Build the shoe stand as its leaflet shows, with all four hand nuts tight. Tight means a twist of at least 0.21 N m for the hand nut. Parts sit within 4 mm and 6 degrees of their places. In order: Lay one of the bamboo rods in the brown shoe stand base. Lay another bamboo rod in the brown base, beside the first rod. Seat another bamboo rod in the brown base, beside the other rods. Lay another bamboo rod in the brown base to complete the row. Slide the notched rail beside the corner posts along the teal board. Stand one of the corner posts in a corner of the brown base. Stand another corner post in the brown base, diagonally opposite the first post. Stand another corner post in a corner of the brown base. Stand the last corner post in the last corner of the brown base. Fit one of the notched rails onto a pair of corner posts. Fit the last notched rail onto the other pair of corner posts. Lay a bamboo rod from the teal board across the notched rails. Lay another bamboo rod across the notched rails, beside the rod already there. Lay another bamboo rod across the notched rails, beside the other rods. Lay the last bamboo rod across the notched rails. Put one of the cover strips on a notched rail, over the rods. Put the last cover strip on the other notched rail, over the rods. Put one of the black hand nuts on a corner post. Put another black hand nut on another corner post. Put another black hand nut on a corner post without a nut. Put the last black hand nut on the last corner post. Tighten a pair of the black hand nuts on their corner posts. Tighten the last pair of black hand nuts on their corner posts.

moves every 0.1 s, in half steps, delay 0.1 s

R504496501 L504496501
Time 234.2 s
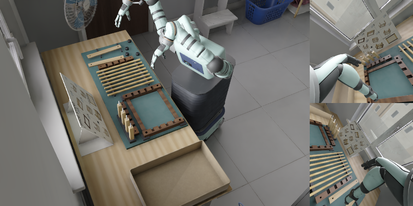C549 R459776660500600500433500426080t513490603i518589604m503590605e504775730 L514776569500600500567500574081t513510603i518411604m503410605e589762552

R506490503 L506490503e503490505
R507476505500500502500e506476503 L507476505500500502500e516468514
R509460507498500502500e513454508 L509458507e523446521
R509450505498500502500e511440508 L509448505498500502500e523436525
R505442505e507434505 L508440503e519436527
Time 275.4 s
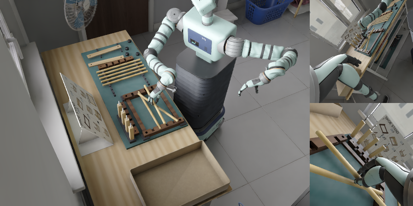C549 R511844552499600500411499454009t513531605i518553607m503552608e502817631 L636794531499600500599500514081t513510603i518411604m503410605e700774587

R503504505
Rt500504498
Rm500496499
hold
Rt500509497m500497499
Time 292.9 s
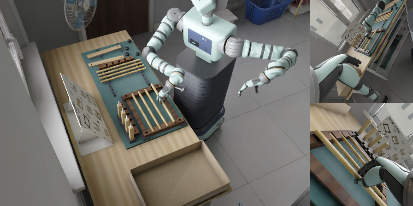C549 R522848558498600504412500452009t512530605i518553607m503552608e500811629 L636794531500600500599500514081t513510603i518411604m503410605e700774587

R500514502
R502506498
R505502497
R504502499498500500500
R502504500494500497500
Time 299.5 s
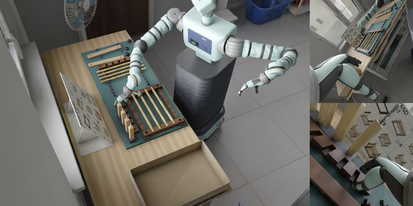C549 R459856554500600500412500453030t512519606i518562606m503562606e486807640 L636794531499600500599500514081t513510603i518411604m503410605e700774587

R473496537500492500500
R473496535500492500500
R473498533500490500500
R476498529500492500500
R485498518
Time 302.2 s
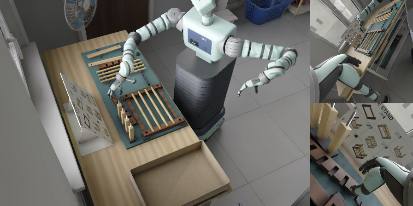C549 R450842564500600500416500446047t513509604i518569605m503569605e477801651 L634793529500600500599500512081t513510603i518411604m503410605e700774580

B518537473
B522544467
B526550462
B528555459
B530558457
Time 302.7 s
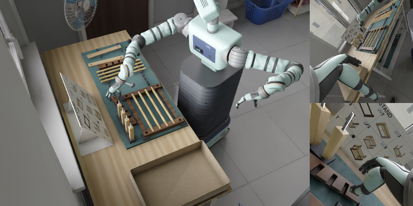C549 R448842558500600500410500456047t513509604i518569605m503569605e486801640 L627794500500600500600500500081t513510603i518411604m503410605e697774542

B530559456
B530558456
B529556457
B527552461
B524547465
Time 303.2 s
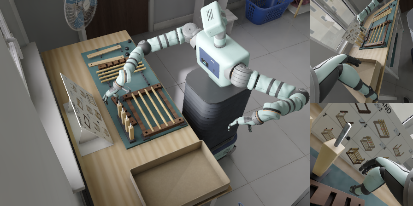C549 R444842551500600500405500470047t513509604i518569605m503569605e493801629 L612794467500600500599500485081t513510603i518411604m503410605e689774503

B520540470
B516532476
B511523483
B506513490
hold
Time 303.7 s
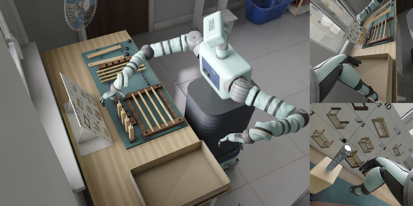C549 R441842546500600500402500480047t513509604i518569605m503569605e497801619 L599794445500600500597500475081t513510603i518411604m503410605e680774473

hold
hold
hold
hold
R515478490500494500500t500504500i500495500m500496500
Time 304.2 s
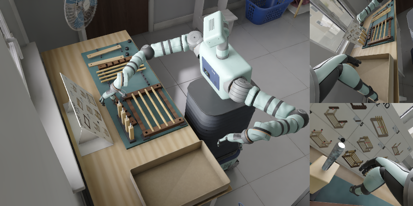C549 R441842547500600500402500481047t513509604i518569605m503569605e498801618 L598794445500600500597500474081t513510603i518411604m503410605e679774472

R528458484500488500500t500505500m500495500
R539442477500484500500
R549432468500482500500t500504500m500499500
R553432463500480500500t500501500m500499500
R553444463500478500500t500502500i500498500
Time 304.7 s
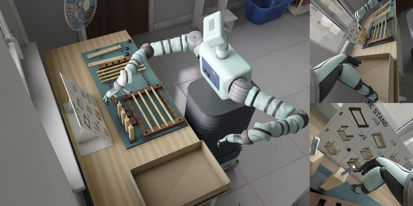C549 R449831541500600500405500470037t513514604i518564605m503564605e497797618 L598794445500600500597500474081t513510603i518411604m503410605e679774472

R546466470500480500500t500507499i500495500m500497500
R537486477500486498500t499500500i500499500m500499500
R520496489500492498500t500499500i500501500
Rm500501500
hold
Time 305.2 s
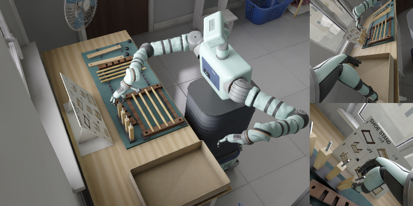C549 R459823533500600501410500456034t513516604i518563605m503563605e497794615 L598794445500600500597500474081t513510603i518411604m503410605e679774472

hold
R501512504
R501526506498498500500
R501530506
R501526504
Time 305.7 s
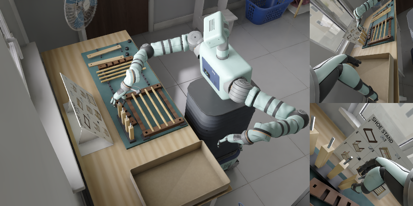C549 R459827533500600500411500455035t513515604i518563605m503563605e497796616 L598794445500600500597500474081t513510603i518411604m503410605e679774472

R502514502
hold
R501498504
hold
hold
hold
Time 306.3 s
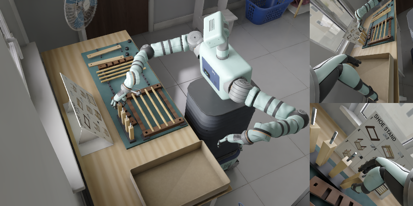C549 R459830534500600500411500455035t513515604i518563605m503563605e497798617 L598794445500600500597500474081t513510603i518411604m503410605e679774472

Rt499510501i500495501m500495502
Rt498508501i501495501m500495501
Rt499509501
Rt501511499i500495500m500494500
Ri500495500m500494500
Rt501509499m500494500
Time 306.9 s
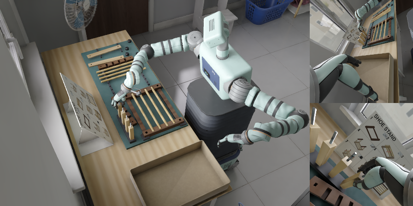C549 R459830534500600500411500455020t512525605i519558606m503558606e497798617 L598794445500600500597500474081t513510603i518411604m503410605e679774472

Rt502514497i499495500m500494500
Rt502516496m500493499
Rt501516496i499495500
Rt501516495i499493499
Rt500516495
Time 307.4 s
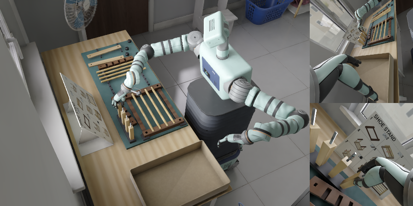C549 R459830534500600500411500455017t512528606i518558608m503557608e497798617 L598794445500600500597500474081t513510603i518411604m503410605e679774472

Rt500515496
R500496502
R500482502
R501466504
R506456517
R507452535
R512462564500500502500
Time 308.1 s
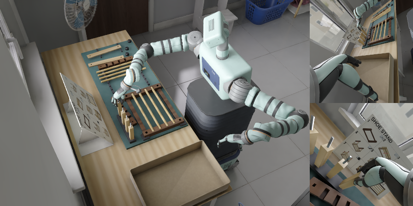C549 R460825535500600500411500455017t512528606i518558608m503557608e497796618 L598794445500600500597500474081t513510603i518411604m503410605e679774472

R516476589500502502500
R516484603500502502500
R518486605500502502500
R519488601
R518492593500502500500
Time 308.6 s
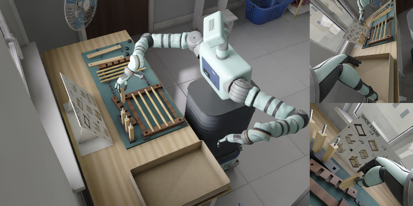C549 R463818558497600499410497456017t512528606i518558608m503557608e498793641 L598794445500600500597500474081t513510603i518411604m503410605e679774472

R511510566
R507526537
R502520516
hold
hold
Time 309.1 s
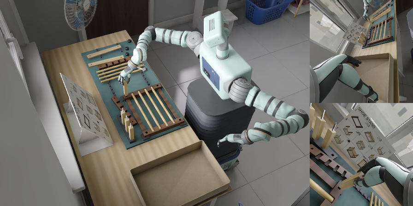C549 R466822572497600499410496457017t512528606i518558608m503557608e502792655 L598794445500600500597500474081t513510603i518411604m503410605e679774472

hold
R503498505502496502500
R505502505502492502500
R505502505500492502500
R503500505500492502500
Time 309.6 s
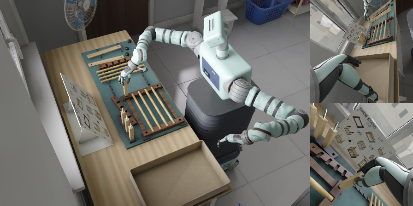C549 R466822573496600500412496453017t512528606i518558608m503557608e503793657 L598794445500600500597500474081t513510603i518411604m503410605e679774472

R503500505
hold
hold
hold
R500500500
R500504500498498500500
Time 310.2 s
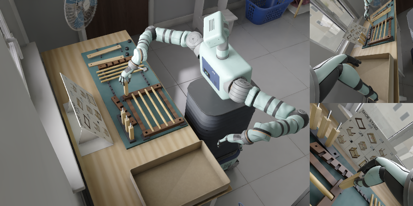C549 R466823573495600499413496451017t512528606i518558608m503557608e503793657 L598794445500600500597500474081t513510603i518411604m503410605e679774472

R500510502
R502512502
R502514502
R502516502
hold
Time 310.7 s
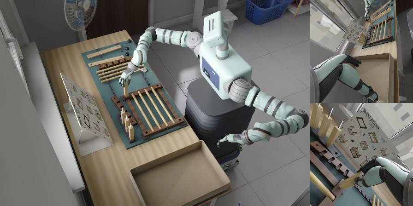C549 R466826573495600499413495450017t512528606i518558608m503557608e504795658 L598794445500600500597500474081t513510603i518411604m503410605e679774472

R502500502
hold
hold
Rt503491500i500504500m500506500
Rt506491500i500506500
Rt509491500m500505499
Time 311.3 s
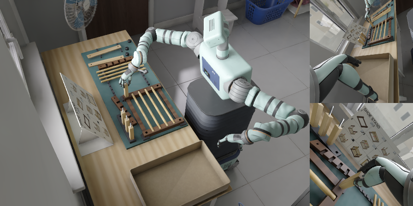C549 R466828573495600499413495450021t513526606i518560608m503559608e504796658 L598794445500600500597500474081t513510603i518411604m503410605e679774472

Rt503490500m500504499
Rt497492498i500503499m501502498
Rt494494498i500504499
Rt495498498i500503499
Rt497500500i500500499m500500499
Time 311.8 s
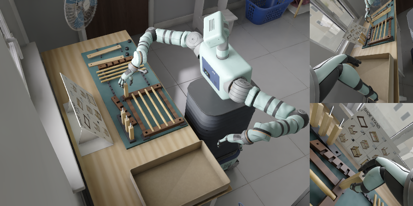C549 R466828573495600499413495450039t514514605i518566607m503564606e504796658 L598794445500600500597500474081t513510603i518411604m503410605e679774472

hold
Ri500498499
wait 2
R501474492
R501454480
R500454452500502500500
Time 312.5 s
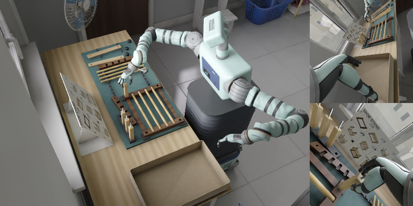C549 R466824571495600499413495450037t512514605i518564605m503564605e503795657 L598794445500600500597500474081t513510603i518411604m503410605e679774472

R500466425500502498500
R500476411500502498500
R500482407500504498500
R500484407500504498500
R502486407
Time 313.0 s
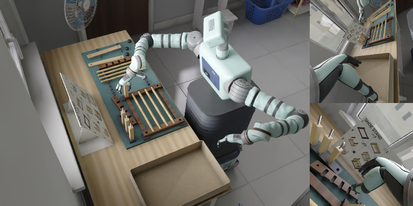C549 R466818550498600500412498453037t512514605i518565605m503564605e497792636 L598794445500600500597500474081t513510603i518411604m503410605e679774472

R502486407500502500500
R500488409500504500500
R501504417498504500500
R501520430498502500500
R500532456
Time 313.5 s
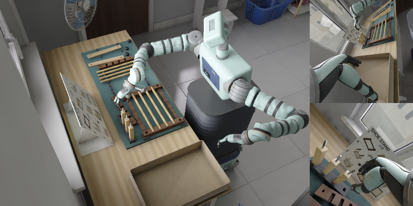C549 R466817525500600501411500455037t512514605i518565605m503564605e497790610 L598794444500600500597500474081t513510603i518411604m503410605e679774472

R500534482
R500522498
hold
hold
hold
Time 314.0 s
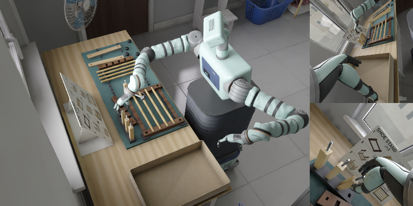C549 R466823520499600500411500455037t512514605i518565605m503564605e499793604 L598794445500600500597500474081t513510603i518411604m503410605e679774472

R499514504
R499530504498498498500
R501532504
R501526504500498500500
R502514502
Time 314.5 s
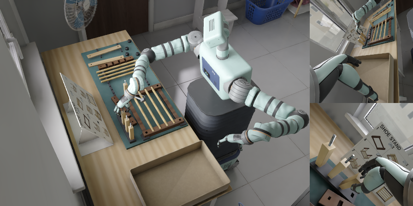C549 R466829520501600500411500454037t512514605i518565605m503564605e499796605 L598794445500600500597500474081t513510603i518411604m503410605e679774472

R502502502
hold
hold
Rt500509500i500494500m500494500
Rt499511500i501495501m500495501
Rt499511500i501495501m500495501
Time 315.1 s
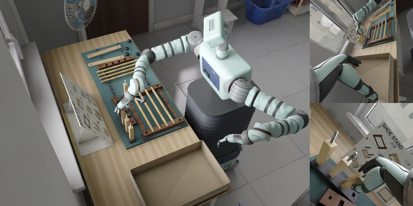C549 R466831520500600500411500454031t512518605i518562605m503562606e499797605 L598794445500600500597500474081t513510603i518411604m503410605e679774472

Rt500511500i501495501m500495501
Rt501509499i500495500m500494500
Rt502509499i500494500m500493500
Rt503514497i499494500
Rt502516496m500492499
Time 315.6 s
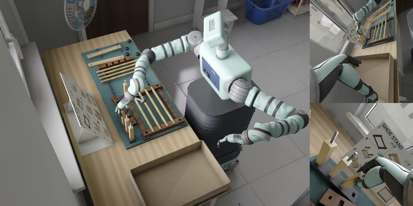C549 R466831520500600500411500454018t512526606i519557607m503557608e499797605 L598794445500600500597500474081t513510603i518411604m503410605e679774472

Rt501516496i499492499
Rt501516496
Rt500516495
Rt500515496
R500496502
R500484502
R504468503
R516454504500494500500
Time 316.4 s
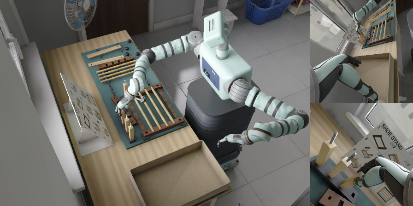C549 R466829520500600500411500454017t512527606i518557608m503557609e499796605 L598794445500600500597500474081t513510603i518411604m503410605e679774472

R533452507500484500500
R561466510498468500500
R587482510498454500500
R599488511500446500500
R603490512500444498500
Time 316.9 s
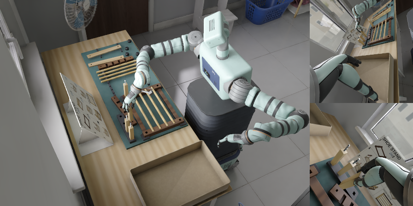C549 R481820522499600499427499431017t512527606i518558608m503557609e497795612 L598794445500600500597500474081t513510603i518411604m503410605e679774472

R604492510500446498500
R604490510498446498500
R603492512498444498500
R603492512500444498500
R604492510500446500500
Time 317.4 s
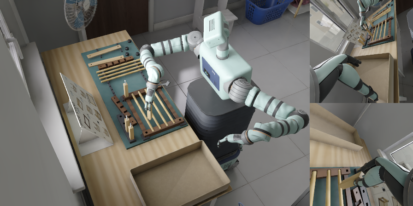C549 R509819524499600498471498404017t512528606i518558608m503557609e497798616 L598794445500600500597500474081t513510603i518411604m503410605e679774472

R606494510498444500500
R604494510500444498500
R604494510500446498500
R602494510498446498500e511516467
R593498511498450500500e513520465
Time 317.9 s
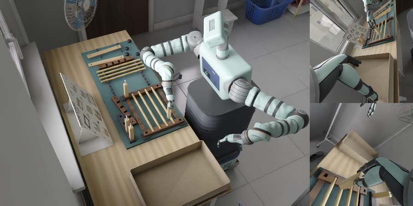C549 R537818527500600498522498402017t512528606i518558608m503557609e499801610 L598794445500600500597500474081t513510603i518411604m503410605e679774472

R565514509500466500500e513526476
R534528505500482498500
R514520504500492498500
hold
hold
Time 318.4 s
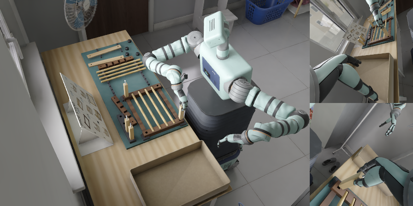C549 R549822528500600497543497410017t512528606i518558608m503557609e501806607 L598794445500600500597500474081t513510603i518411604m503410605e679774472

hold
R503502505498496502500
R503506508495494503500
R501504506
R499500504
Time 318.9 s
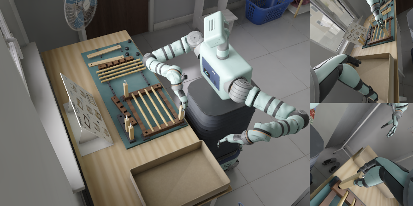C549 R549823528499600496545496411017t512528606i518558608m503557609e502807608 L598794445500600500597500474081t513510603i518411604m503410605e679774472

hold
hold
R500500502
R499504504
R499510504
R501512504
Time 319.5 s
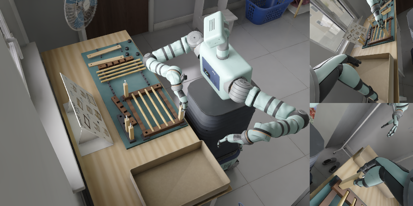C549 R549824528499600496545496411017t512528606i518558608m503557609e502808608 L598794445500600500597500474081t513510603i518411604m503410605e679774472

R502514502
R502516502
hold
hold
Rt501492500i500505500m500506500
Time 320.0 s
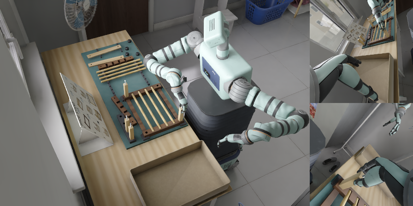C549 R549828528499600496545496411017t512528606i518557608m503557609e503811609 L598794445500600500597500474081t513510603i518411604m503410605e679774472

Rt505491500i500506500
Rt508493500m500505499
Rt504492499i500505499m500505498
R502498502t498493498i500505499
Rt495493498m501502498
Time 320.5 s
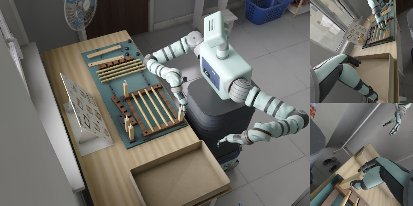C549 R549828528499600496545496411032t518518606i518564607m503563607e503811609 L598794445500600500597500474081t513510603i518411604m503410605e679774472

Rt496496499i500501499
Rt498499500
hold
Ri500498499
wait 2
R483482494500510500500
R462466485500524500500
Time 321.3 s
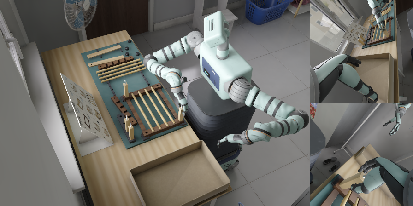C549 R549828528499600496545496411037t513514605i518564605m504564606e503811609 L598794445500600500597500474081t513510603i518411604m503410605e679774472

R441468474500538500500
R422476465500550498500e493478493
R413480460500556498500e495480489
R413480460500558498500e496474483
R413480460500558500500e499470478
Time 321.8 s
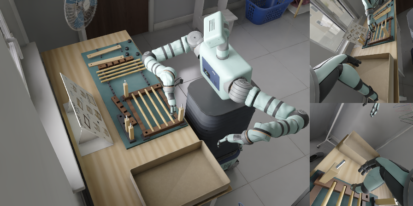C549 R529821519500600497504497400037t513514605i518564605m504564606e500802606 L598794445500600500597500474081t513510603i518411604m503410605e679774472

R413480460500558500500e500470472
R413478460500558500500e503468466
R413480460500558502500e505468460
R413480460500558502500e510466453
R413480460500558502500
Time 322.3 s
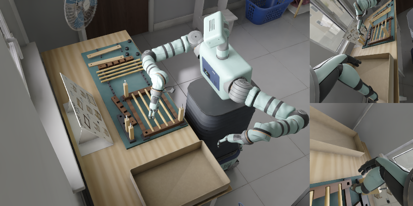C549 R505817507500600499451499413037t513514605i518564605m504565606e501793597 L598794445500600500597500474081t513510603i518411604m503410605e679774472

R413478460500558502500
R415484460500556502500
R422508463500550502500
R437530471500542502500
R462542485499526504500
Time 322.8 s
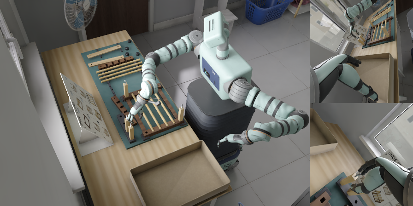C549 R484815496501600500417501444037t513514605i518564605m504565606e507786583 L598794445500600500597500474081t513510603i518411604m503410605e679774472

R484540496499510504500
R495524503
R501506504
hold
hold
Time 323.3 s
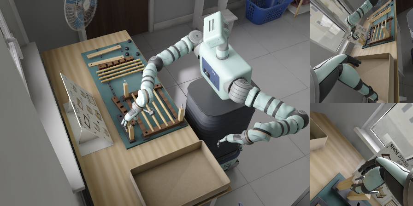C549 R478823494500600500411500454037t513514605i518564605m504565606e511788579 L598794445500600500597500474081t513510603i518411604m503410605e679774472

R502496502500502500500
hold
hold
R501514504
R499530506500502500500
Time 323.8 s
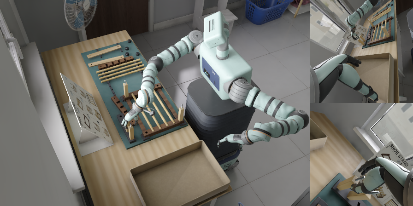C549 R478823494500600500411500455037t513514605i518564605m504565606e511788579 L598794445500600500597500474081t513510603i518411604m503410605e679774472

R499532506
R499526504500502500500
R502514502
hold
hold
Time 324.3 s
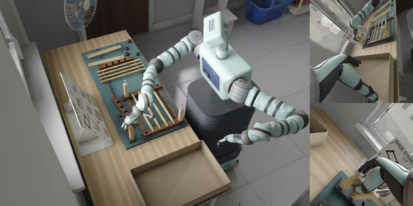C549 R478831494500600500410501456037t513514605i518564605m504565606e511792579 L598794445500600500597500474081t513510603i518411604m503410605e679774472

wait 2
Rt499512500i500495501m500494501
Rt498510501m499495502
Rt499510500m499495501
Rt501511499i500495500m500493500
Ri500495500m500492499
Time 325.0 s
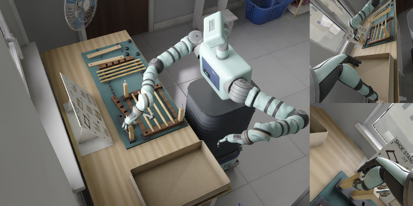C549 R478831494500600500410500456024t512523605i518560606m503560607e511792579 L598794445500600500597500474081t513510603i518411604m503410605e679774472

Rt501509499i500495500m500492499
Rt502514497i500495500m500492498
Rt501516496
Rt501516496i500495500
Rt500516495i500494499
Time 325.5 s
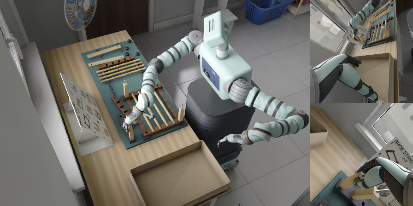C549 R478830494500600500410500456017t513527606i518558607m503557608e511792579 L598794445500600500597500474081t513510603i518411604m503410605e679774472

Rt499517495
Rm501492497
R501496504
R501484504
R503468505
R509456505
